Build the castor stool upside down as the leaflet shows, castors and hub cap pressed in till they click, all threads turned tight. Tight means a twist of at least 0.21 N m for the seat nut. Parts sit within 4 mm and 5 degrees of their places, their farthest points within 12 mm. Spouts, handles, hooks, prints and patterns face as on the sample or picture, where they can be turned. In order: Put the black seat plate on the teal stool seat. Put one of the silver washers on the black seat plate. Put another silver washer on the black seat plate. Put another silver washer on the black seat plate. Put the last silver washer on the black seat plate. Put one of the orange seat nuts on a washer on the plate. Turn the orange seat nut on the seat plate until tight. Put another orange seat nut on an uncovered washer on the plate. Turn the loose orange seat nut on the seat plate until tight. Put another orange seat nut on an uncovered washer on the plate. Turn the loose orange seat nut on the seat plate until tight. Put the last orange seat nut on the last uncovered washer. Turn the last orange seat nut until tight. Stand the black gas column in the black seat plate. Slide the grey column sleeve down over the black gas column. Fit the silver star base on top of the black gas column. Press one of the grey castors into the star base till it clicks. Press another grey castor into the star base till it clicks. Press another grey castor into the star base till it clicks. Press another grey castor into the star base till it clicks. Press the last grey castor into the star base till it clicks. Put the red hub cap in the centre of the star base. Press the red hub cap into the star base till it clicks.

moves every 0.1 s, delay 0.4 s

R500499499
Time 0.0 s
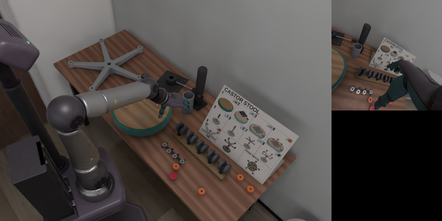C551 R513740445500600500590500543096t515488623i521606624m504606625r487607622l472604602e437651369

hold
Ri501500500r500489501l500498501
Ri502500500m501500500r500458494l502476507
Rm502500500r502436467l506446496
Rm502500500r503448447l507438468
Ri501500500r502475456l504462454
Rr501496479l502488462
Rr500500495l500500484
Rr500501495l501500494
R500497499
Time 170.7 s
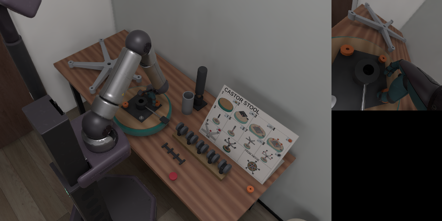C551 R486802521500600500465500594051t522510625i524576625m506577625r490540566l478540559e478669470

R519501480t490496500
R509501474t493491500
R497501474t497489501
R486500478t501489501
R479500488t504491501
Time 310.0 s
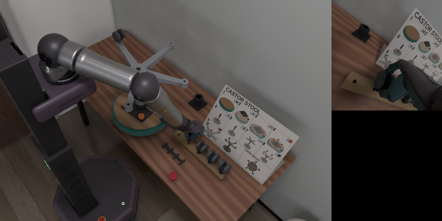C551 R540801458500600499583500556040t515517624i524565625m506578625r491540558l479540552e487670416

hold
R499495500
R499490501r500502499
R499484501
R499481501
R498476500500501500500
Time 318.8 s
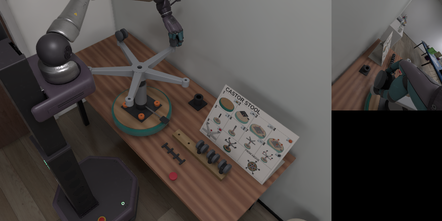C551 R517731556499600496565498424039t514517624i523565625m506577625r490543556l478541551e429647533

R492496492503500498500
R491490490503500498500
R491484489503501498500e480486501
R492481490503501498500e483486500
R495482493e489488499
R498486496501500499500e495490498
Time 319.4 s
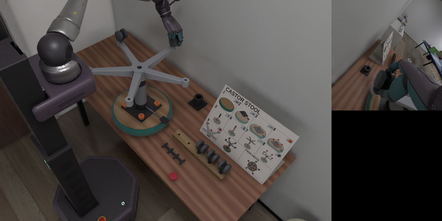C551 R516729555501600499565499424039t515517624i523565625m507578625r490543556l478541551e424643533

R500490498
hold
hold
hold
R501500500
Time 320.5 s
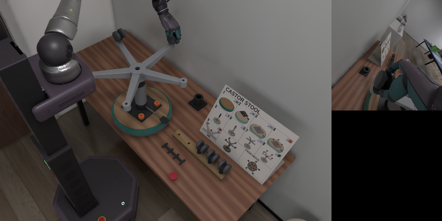C551 R514724553503600501565499424039t514517624i523565625m506578626r490543556l478541551e420639533

hold
Rm499480493
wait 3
R499500498t502519497i499492498m500490498
Rt499500500i500499500m500499500
Rt500498500i500502500m500502500
Rt500497500i500504500m500504500
Rt500492500i500517500m500510500r500499502l500499501
Rt500489500i500522500m500514500r500496504l501497503
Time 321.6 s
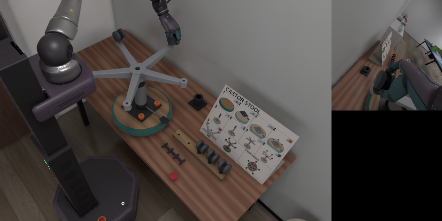C551 R514725553503600502565499424041t514516624i523565625m506578626r490543556l478541551e420639533

Rt501493500i501516500m500507500r500499505l500498505
Rt501498500m500499500r500499503
Rr500501505l500500502
Rt500501500l500501503
Rt500501500m500499499
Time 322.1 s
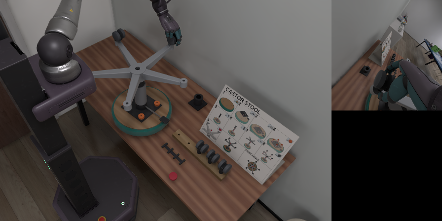C551 R514725553503600502565499424068t514505624i523586625m506591626r490540559l479539554e420639533

Rr500500502
Rl501500501
Rr500499501
Rr500499501
Rl500499501
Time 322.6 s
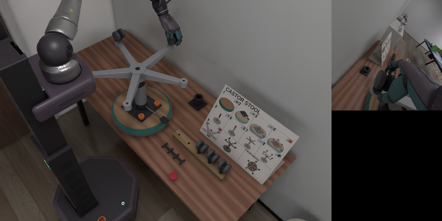C551 R514725553503600502565499424065t515507624i524587625m506587625r490541565l478540558e420639533

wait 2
R500491499
R500483499
R500472499
R500465498
R503458495500499500500
R508455490
R518461480500498500500
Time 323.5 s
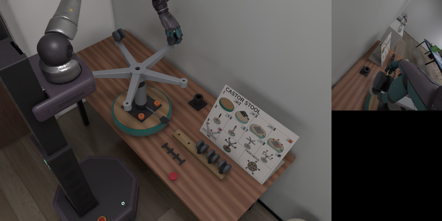C551 R514721553503600502565499424065t515507624i524587625m506587625r490540566l478539559e419637532

R529474470500497500500
R540494459500495500500
R547511453500492500500
R549525449500489500500
R549533449500485500500
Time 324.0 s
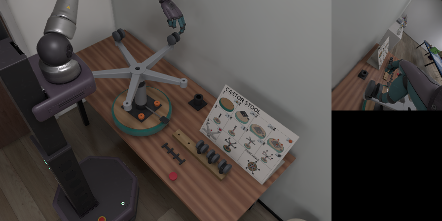C551 R519705548503600502566499425065t515507624i524587625m506587625r490540566l478539559e421627529

R546538447500481500500
R543540446500477500500
R538542444500473500500
R533543442500469500500
R527544440500467500500
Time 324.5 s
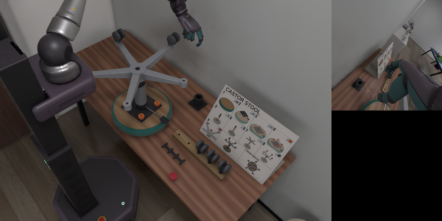C551 R542716526502600502581500441065t515507624i524587625m506587625r490540566l478539559e436627524

R522543439500466500500
R515541440500467500500
R510538443500468499500
R504536444500469499500
R500535443501470499500
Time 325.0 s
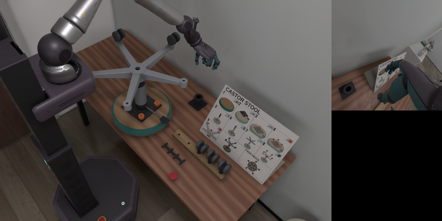C551 R555733504500600501597501478065t515507624i524587625m506587625r490540566l478539559e461623506

R496536441501471499500
R493538438501473499500
R491541438501476499500
R490545439501479499500
R491549442501483499500
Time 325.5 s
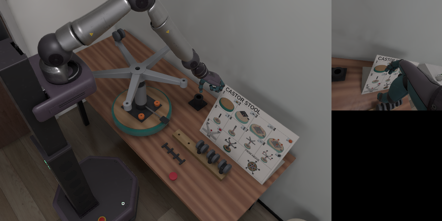C551 R557752477499600500596501527065t515507624i524587625m506587625r490540566l478539559e485624460

R491555446501487499500
R492559453501491499500
R493560464
R495556475500497499500
R496547487
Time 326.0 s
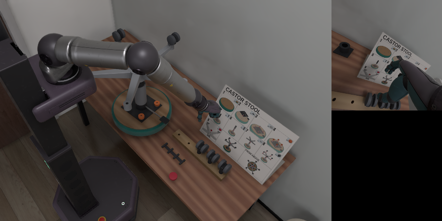C551 R554771454499600500586501551065t515507624i524587625m506587625r490540566l478539559e484650410

R498536494
R498526498
R499518499500500500500
R498510500
hold
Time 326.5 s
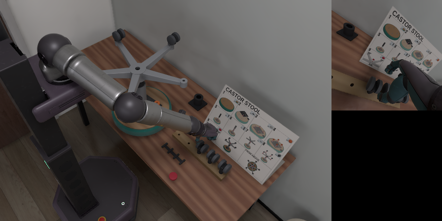C551 R553793444500600500583500555065t515507624i524587625m506587625r490540566l478539559e474680397

hold
hold
hold
hold
R499499502
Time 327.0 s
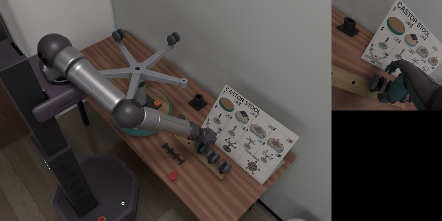C551 R553798443500600500583500555065t515507624i524587625m506587625r490540566l478539559e473686398

R499498502
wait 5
Re503499502
Re504496503
Re505494504
R499502500e505497505
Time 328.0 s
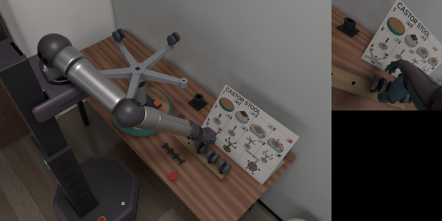C551 R553798444500600500583500555065t515507624i524587625m506587625r490540566l478539559e474685398

R499508500
R499515500
R499522501500499500500
R499524501
R499522500
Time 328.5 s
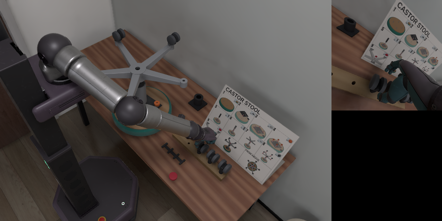C551 R553799444500600500583500555065t515507624i524587625m506587625r490540566l478539559e475684400

R499516500
R499509500
hold
hold
hold
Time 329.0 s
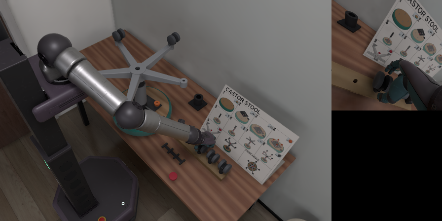C551 R553808444500600500583500556065t515507624i524587625m506587625r490540566l478539559e473695403

Rt500504500i500496500m500497500
Rt500505500i500495500m500495500
Rt500505500i500495500
Rt500505500i500495500m500495500
Rt500504500i500495500m500495500
Rt500504500i500495500
Rt500504500i500495500m500495500
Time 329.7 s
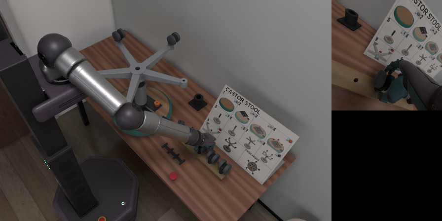C551 R553809444500600500583500556058t515510624i524583625m506583625r490540566l478539559e472696403

Rt500499500i500495500m500501500
Ri500495500m500501500
Ri500495500
Ri500495500
Ri500495500
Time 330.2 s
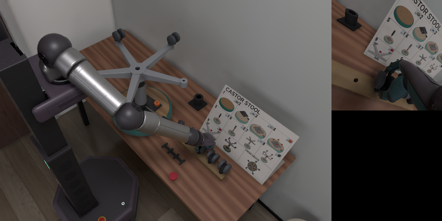C551 R553809444500600500583500556048t515514625i524576625m506579625r490540566l478539559e472696403

Ri500495500
Ri500495500
Ri500495500
Ri500495500
Rt500505500i500498500m500498500
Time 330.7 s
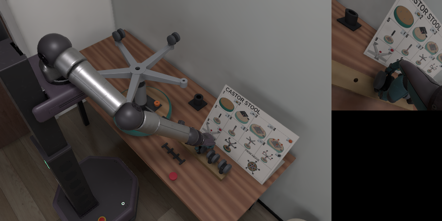C551 R553809444500600500583500556046t515513624i524568625m506580625r490540566l478539559e472696403

Rt501519497i499492497m500492498r500500498l501501498
R498499500t502532493i498486494m500486496r500500497
Rt503537490i497482493m499483495l501500497
Rt503535490r500500497l500500498
R499495500t504536489i497481493m499482495r500500497l500500498
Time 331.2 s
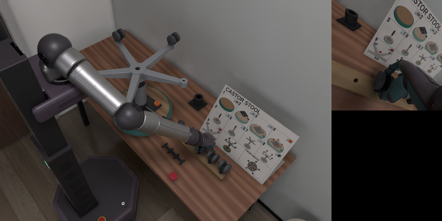C551 R553809444500600500583500556044t515513625i524564626m506579625r490540566l478539559e472696403

R499491500r500500497l500500498
R499485500r500500497l501501498
R499480500
R499478500r500501497l500501498
R499481500
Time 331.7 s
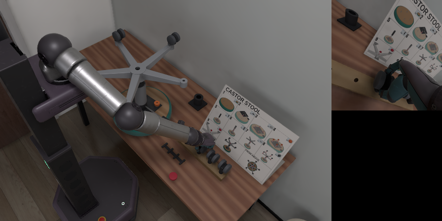C551 R553809444500600500583500556040t515516624i524564625m506578625r490540561l479540556e473695403

R498487500
Rr499501498l500501498
hold
hold
R500492500r500502499
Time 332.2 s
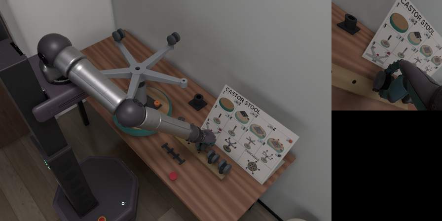C551 R553801444500600500583500556040t516516624i525563625m506577625r491541558l479541553e475687401

R500486500
R500482500
R499480501
R499474500
R498466501
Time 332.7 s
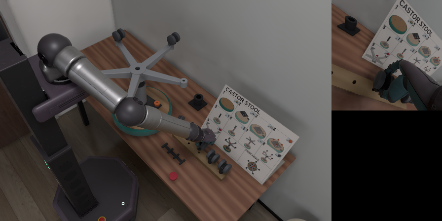C551 R553799444500600500583500556040t516516624i525563625m506577625r490542556l478542551e475684400

R498459500
R498458500
R499464500
R499473500
R499484500
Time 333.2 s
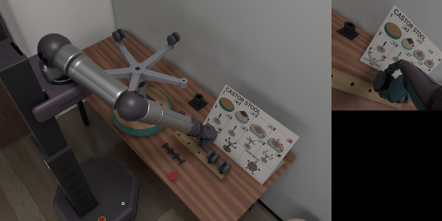C551 R553789444500600500583500556040t516516624i525563625m506577625r490543556l478542551e477671398

hold
hold
hold
B500499500
B497494500
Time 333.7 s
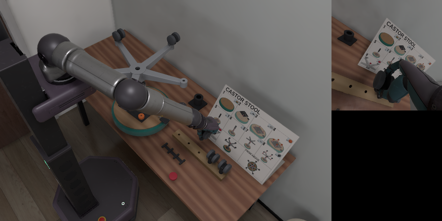C551 R553777444500600500583500556040t516516624i525563625m506577625r490543556l478542551e477661398

B493483500
B488471500
B484460500
B480452500
B478446500
